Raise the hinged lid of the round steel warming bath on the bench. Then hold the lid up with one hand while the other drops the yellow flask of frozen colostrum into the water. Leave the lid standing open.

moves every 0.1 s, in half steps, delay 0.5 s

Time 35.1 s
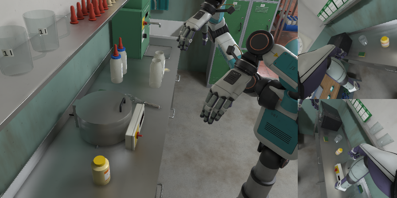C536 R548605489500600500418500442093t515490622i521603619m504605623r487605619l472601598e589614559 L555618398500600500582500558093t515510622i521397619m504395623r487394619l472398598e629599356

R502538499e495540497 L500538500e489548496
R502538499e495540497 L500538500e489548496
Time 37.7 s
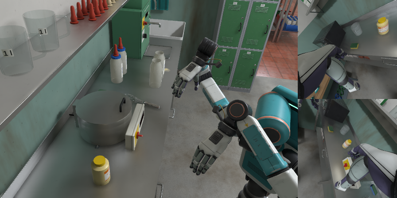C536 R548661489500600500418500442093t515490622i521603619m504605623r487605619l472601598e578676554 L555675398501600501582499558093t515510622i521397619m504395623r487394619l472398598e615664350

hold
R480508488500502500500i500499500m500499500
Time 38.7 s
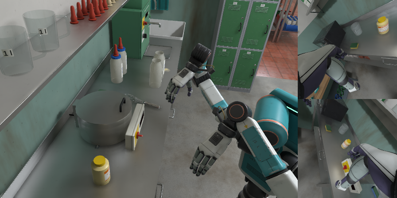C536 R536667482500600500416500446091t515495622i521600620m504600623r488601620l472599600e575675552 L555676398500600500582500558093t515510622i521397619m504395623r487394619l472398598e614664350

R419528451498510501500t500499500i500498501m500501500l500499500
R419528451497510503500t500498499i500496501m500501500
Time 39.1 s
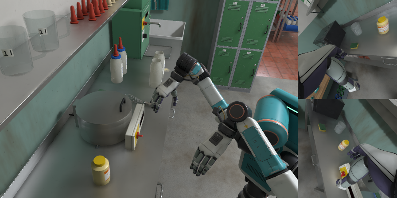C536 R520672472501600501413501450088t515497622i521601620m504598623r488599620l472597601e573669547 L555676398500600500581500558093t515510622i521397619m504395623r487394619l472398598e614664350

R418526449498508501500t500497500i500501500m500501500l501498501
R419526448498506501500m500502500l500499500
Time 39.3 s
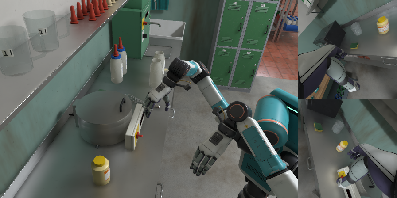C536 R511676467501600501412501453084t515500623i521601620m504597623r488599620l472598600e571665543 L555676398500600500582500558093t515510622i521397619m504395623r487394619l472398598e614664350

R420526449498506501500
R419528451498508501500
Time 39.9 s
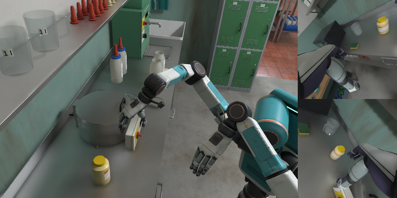C536 R482686449501600500408501461085t515498622i521598621m504598623r488599620l472596601e557654520 L555676398500600500581500558093t515510622i521397619m504395623r487394619l472398598e614664350

R431524459498506501500e453542429
R443518464e461540436
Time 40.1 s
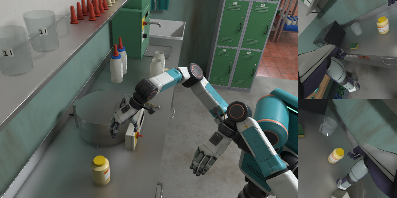C536 R473689443501600500407501464086t515497622i521597621m504598623r488599620l472596601e552653511 L555676398500600500581500558093t515510622i521397619m504395623r487394619l472398598e614664350

R457514471e469536448
R477504485498502501500
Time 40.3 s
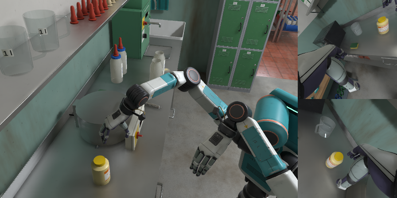C536 R466692439500600501406501465086t515497622i521597621m504598623r488599620l472595602e550654506 L555676398500600500581500558093t515510622i521397619m504395623r487394619l472398598e614664350

hold
R501498502
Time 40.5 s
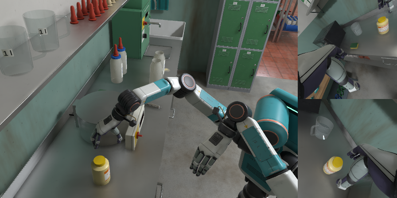C536 R458695434500600500405500468086t515497622i521597621m504598623r488599620l472596601e544658498 L555676398500600500582500558093t515510622i521397619m504395623r487394619l472398598e614664350

hold
R500504500t500501500i500499500m500498500r500499500l500499501
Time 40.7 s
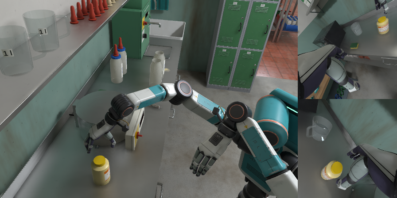C536 R451697429500600500405500468086t515497622i521597621m504598623r488599620l472597601e538664487 L555676398500600500582500558093t515510622i521397619m504395623r487394619l472398598e614664350

R501528502t500505500i500496501m500495500r500496500l500496502
R501554502r500496500
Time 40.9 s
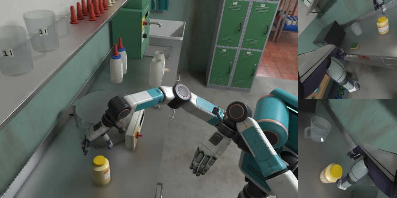C536 R450697429500600500405500469086t515497622i521597621m504598623r488599620l472597601e537665486 L555676398500600500582500558093t515510622i521397619m504395623r487394619l472398598e614664350

R500564503t500505500i500499500m500495500r500496500l500496502
R500560500t500504500i500497501m500495500r500496500l500496502
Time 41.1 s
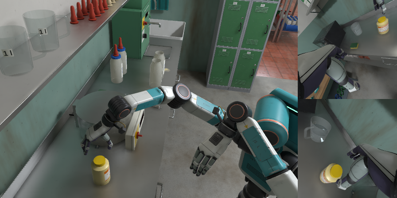C536 R450697429500600500405500469086t515497622i521597621m504598623r488599620l472597601e537665487 L555676398500600500582500558093t515510622i521397619m504395623r487394619l472398598e614664350

R502548499t500504500m500495500r500496500l500496502
R500534500i500496501m500495500r500496500l500496501
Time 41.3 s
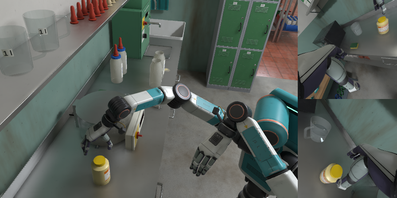C536 R450698429500600500405500469085t515498622i521597621m504597623r488598620l472596601e537665487 L555676398500600500582500558093t515510622i521397619m504395623r487394619l472398598e614664350

R501518502t500503500i500497501m500495500r500496500l500496501
Rt500503500i500495501m500495500r500496500l500497501
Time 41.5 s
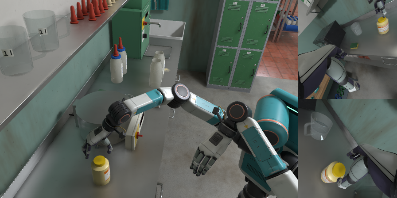C536 R450705429500600500405500469078t515501622i521594622m504594623r488595620l472593603e537666489 L555676398500600500582500558093t515510622i521397619m504395623r487394619l472398598e614664350

Rt500503500i500495500m500495500r500496500l500501500
Rt500503500i500495500m500495500r500496500l500501500
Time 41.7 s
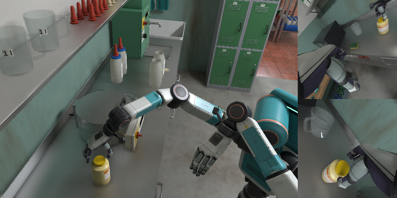C536 R450712429500600500405500469074t515503622i521593622m504591623r488593620l472591604e536668491 L555676398500600500582500558093t515510622i521397619m504395623r487394619l472398598e614664350

Rt500503500i500496500m500495500r500496500l500498501
Rt500503500i500494500m500495500r500496500l500496501
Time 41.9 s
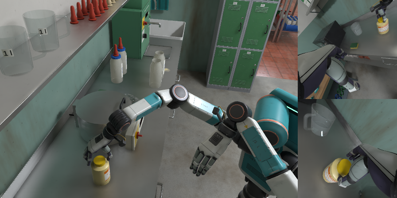C536 R450715429500600500405500469069t515505622i521591622m504588623r488591620l472588604e536669491 L555676398500600500582500558093t515510622i521397619m504395623r487394619l472398598e614664350

Rt500503500i500494500m500495500r500496500l500496501
Rt500503500i500495500m500495500r500495500l500496501
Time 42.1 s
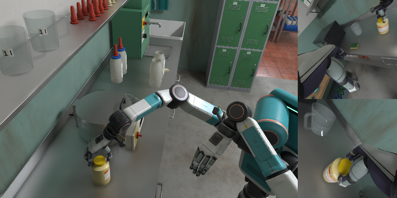C536 R450715429500600500405500469065t515507622i521588623m504585623r488588620l472586605e536669492 L555676398500600500582500558093t515510622i521397619m504395623r487394619l472398598e614664350

Rt500503500i500495500m500495500r500495500l500499500
Rt500499500i500495500m500495500r500495500l500499500
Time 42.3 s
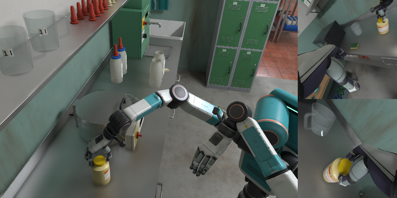C536 R450715429500600500405500469060t515509622i521585623m504582623r488586620l472588605e536669492 L555676398500600500582500558093t515510622i521397619m504395623r487394619l472398598e614664350

Ri500495500m500495500r500495500l500499500
Ri500495500m500500499r500495500l500501500
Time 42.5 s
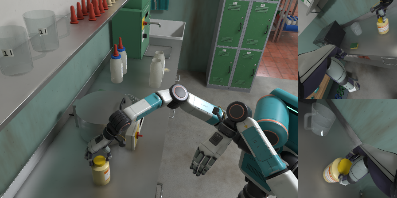C536 R450715429500600500405500469055t515511622i521582623m504579623r488583620l472585606e536669492 L555676398500600500582500558093t515510622i521397619m504395623r487394619l472398598e614664350

Rt500510499m500497499r500493500l500499501
Rt501527495i500489499m500493498r500494500l501496501
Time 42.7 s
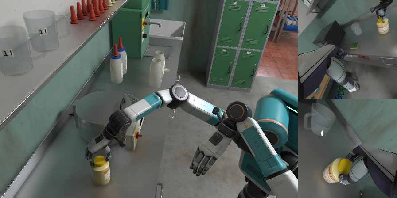C536 R450715429500600500405500469051t515512622i521579623m504576623r488581620l472583606e536669492 L555676398500600500582500558093t515510622i521397619m504395623r487394619l472398598e614664350

Rt503541487i499480495m500487496l501492501
Rt504542485i499475494m500485496l500490501
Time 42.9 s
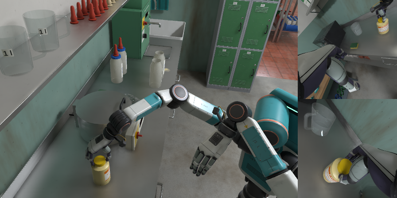C536 R450715429500600500405500469049t515511622i521576623m504574623r488578620l472582606e536669492 L555676398500600500582500558093t515510622i521397619m504395623r487394619l472398598e614664350

Rt505543484i499473493m501482495r500499500l500492501
Rr500497500l500493500
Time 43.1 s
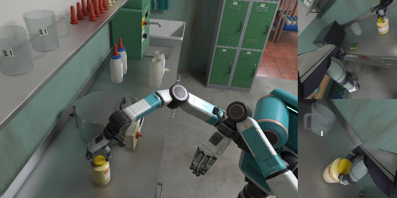C536 R450715429500600500405500469048t515511622i521575623m504574623r488573620l472583606e536669492 L555676398500600500582500558093t515510622i521397619m504395623r487394619l472398598e614664350

R500496500
R508480504500502500500t504539485i499475494m501483495l500498500
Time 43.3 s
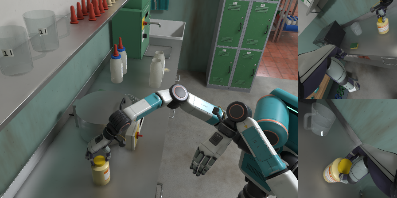C536 R450715429500600500405500469045t515515622i521575623m504575623r488570620l473579607e536669492 L555676398500600500582500558093t515510622i521397619m504395623r487394619l472398598e614664350

R522462508500504500500t502531491i499480496m500486496
R547458518498504501500t503534488i498478495m500484495e522476544
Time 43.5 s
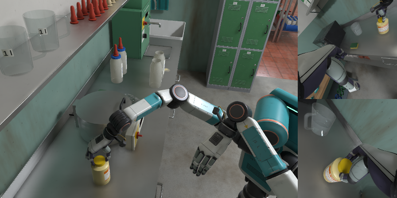C536 R450715429500600500405500469044t515516622i521575623m503574623r488569620l472574607e536669492 L555676398500600500582500558093t515510622i521397619m504395623r487394619l472398598e614664350

R570464530498506501500t503538486i498475494m501483495e528476568
R586476540500508500500t504542483i499473493m501482494e536478580
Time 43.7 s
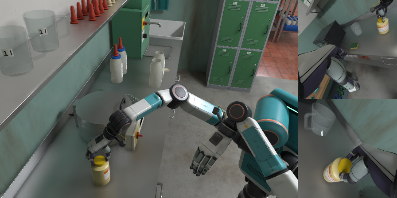C536 R450715429500600500405500469044t516516622i522575623m504574623r488567620l473569608e536669492 L555676398500600500582500558093t515510622i521397619m504395623r487394619l472398598e614664350

R596484542502508499500t503542483
R600488544502508499500
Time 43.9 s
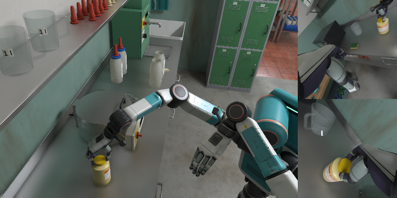C536 R452712430500600500404500471044t516516622i522575623m504574624r488567620l472569608e537667493 L554676398500600500581500558093t515510622i521397619m504395623r487394619l472398598e614664350

R600488544500508500500
R602490540500510500500
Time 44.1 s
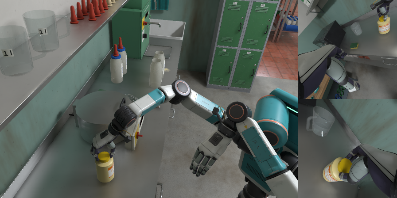C536 R457710432500600499404500472044t516516622i521575623m503574623r488567620l472569608e538666496 L555676398500600500582500558093t515510622i521397619m504395623r487394619l472398598e614664350

R601490530502514499500e531506552
R588488499502520499500e520486514
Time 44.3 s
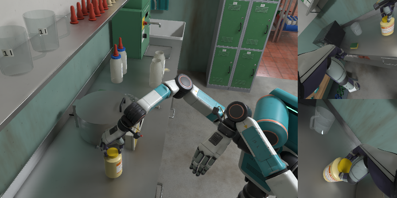C536 R470708438500600500403499476044t516516622i522575623m504574623r488567620l472569608e544663510 L555676398500600500582500558093t515510622i521397619m504395623r487394619l472398598e614665350

R568492472500522497500
R540514464500518497500
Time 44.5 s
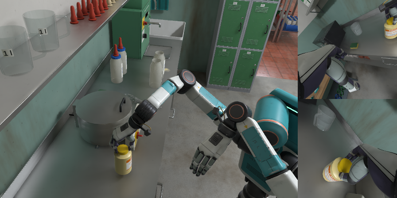C536 R481707443499600499402499479044t516516622i522575623m504574623r488567620l472569608e549662519 L555676398500600500582500558093t515510622i521397619m504395623r487394619l472398598e614665350

R516536473502514499500
R507540489
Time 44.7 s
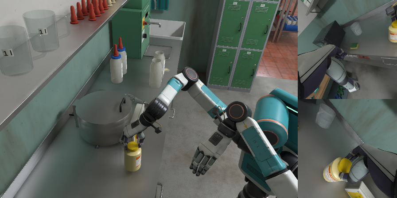C536 R489707446499600499402499482044t516516622i522575623m504574623r488567620l472569608e551663523 L555676398500600500582500558093t515510622i521397619m504395623r487394619l472398598e614665350

R504528499500502500500
R500512503
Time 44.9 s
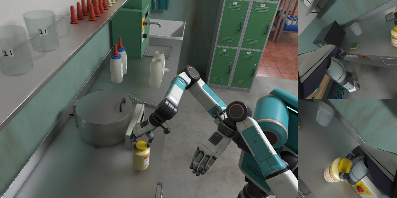C536 R498706445499600499400499491044t516516622i522575623m503574623r488567620l472569608e554662525 L555676399500600500582500558093t515510622i521397619m504395623r487394619l472398598e614664350

hold
hold
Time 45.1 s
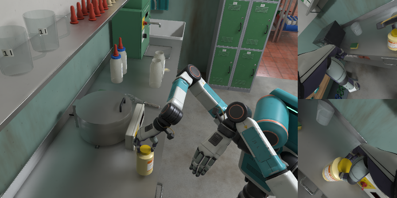C536 R501709440500600500400500497044t516516622i522575623m504574624r488567620l472569608e554658521 L555676398500600500581500558093t515510622i521397619m504395623r487394619l472398598e614664350

R503498503
R503502503t501532491i498479496m501486496
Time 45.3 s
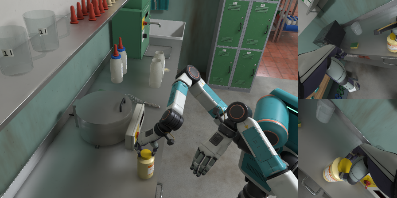C536 R502715439500600500400500499044t516516622i522575623m504574624r488567620l472569608e552658519 L555676398500600500581500558093t515510622i521397619m504395623r487394619l472398598e615664350

R500504497t500512498i499493499m500495499
R500502497500500500500t500499500i500501500m500501500
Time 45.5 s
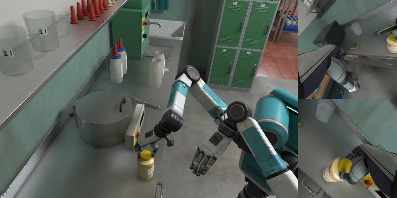C536 R501715439500600500400500499044t516516622i522575623m504574623r488567620l472569608e552658519 L555676398500600500581500558093t515510622i521397619m504395623r487394619l472398598e615664350

Rr500501500l500501500 L501498502
R501502502t500499500i501500500r500502500l500502500 L501498502
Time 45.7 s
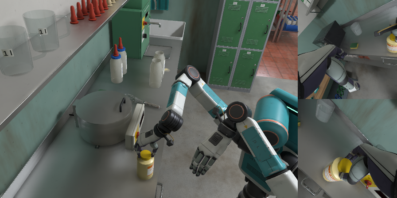C536 R501715440500600500400500499044t516516622i522575623m504574624r488567620l472569608e552658519 L555676399500600500582500558093t515510622i521397619m504395623r487394619l472398598e614664350

Rt500499500m500500499
R503496500t500497500i500502500m500502500r500504500l500504500
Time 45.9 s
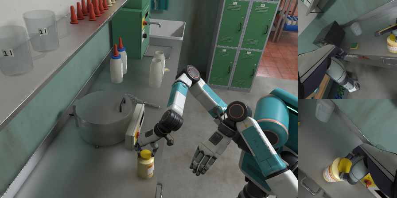C536 R501715440500600500400500499045t516516622i521575623m504575624r488567620l472569608e552658519 L555676398500600500582500558093t515510622i521397619m504395623r487394619l472398598e614664350

R503472500t500495499i499506500m500506499r500508500l500507499
R503444503t499495499i499510499m500509499r500514500l500513498 L500500503500502500500
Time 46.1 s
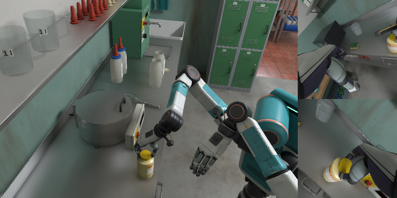C536 R501715440500600500400500499048t516514622i522578623m503577624r488567620l472569608e552658519 L555676398500600500581500558093t515510622i521397619m504395623r487394619l472398598e614664350

R504426515500500503500t499495499i499511499m501510499r500517500l501510498 L488504513500510500500e502490506
R504422533500500506500t499494500i499510499m501509500r500516500l501511497 L472510526502520499500e503484510
R509440566499500508500t500492500i500509498m500509500r500514500l500511496 L460514536502528499500e500482516
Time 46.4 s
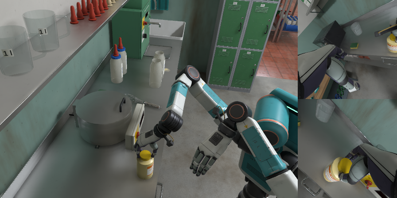C536 R501715440500600500400500499049t516514622i522578623m503577624r488568620l472570608e552658519 L555676398500600500581500558093t515510622i521397619m504395623r487394619l472398598e614664350

R512464592500500513500t500490500i500509498m500510500r500511500l499513495 L452518543499532498500e496484519
R514482603499498514500t500489500i500510497m500511500r500511500l499511496 L449520548499534498500e487492524
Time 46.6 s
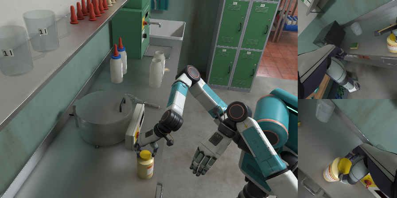C536 R501713440500600500400500499053t516512622i522580623m503579623r488571620l472573608e553658519 L555676398500600500581500558093t515510622i521397619m504395623r487394619l472398598e614664350

R514496606499498514500t500489500m500511500r500511499l500508496 L446522548502536499500e474508525
R514504606502498514500m500508500r500507500l500506497 L445522547502536499500
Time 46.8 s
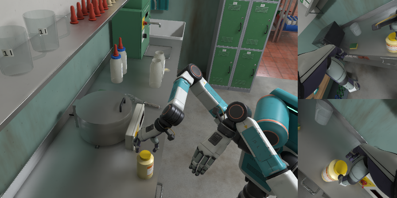C536 R502703442498600500400498499065t515508621i521589622m504587623r488584620l473583606e557656522 L553676400500600500584500554093t515510622i521397619m504395623r487394619l472398598e615663351

R514508603502498514500r500504500 L445522547502534499500
R513510596502498514500r500502500 L448524547500534500500
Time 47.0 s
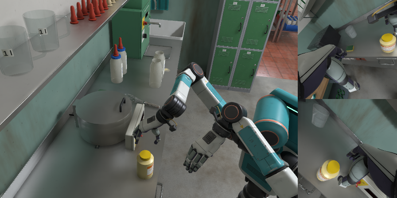C536 R503697450494600499400494499076t515503622i521594622m504592623r488592620l473589604e560661531 L548678404501600500590499543093t515510622i521397619m504395623r487394619l472398598e614661353

R512512589503500513500i500501500e465678480 L449524545500532500500
R512514592502500512500e494640481 L445526547502532499500e470512539
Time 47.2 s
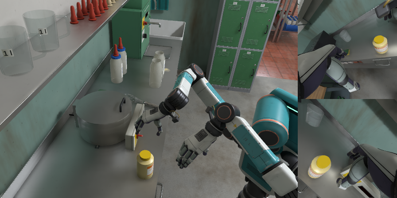C536 R504696459490599499401490498085t515498622i521599621m504597623r488597620l472595602e561666537 L544680408502600500594498534093t515510622i521397619m504395623r487394619l472398598e613661355

R515514605502500512500e519616492 L442528552502534499500e476496549
R515514608502500514500e533596498 L438530557502534499500e478490558
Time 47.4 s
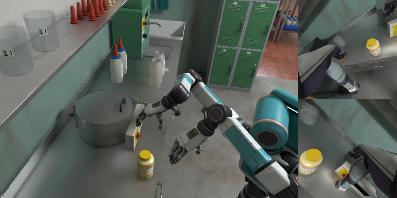C536 R505696474483599498402483497093t515491622i521603619m504604623r488604620l472600599e560693548 L536683415503600500598497518093t515510622i521397619m504395623r487394619l472398598e607664360

R514514601503500513500e543574508 L437532556502532499500e477494566
R513510586502502512500e544552512 L446528548501526502500e474506562
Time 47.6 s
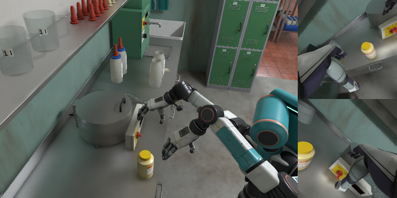C536 R506697483477597497403477496093t515490622i521603619m504605623r488605620l472601599e555714546 L530686420504600499600496505093t515510622i521397619m504395623r487394619l472398598e603667363

R510506570501502510500e539536512 L456524540501520502500e474518553
R506504545e525522508 L471518525500512500500
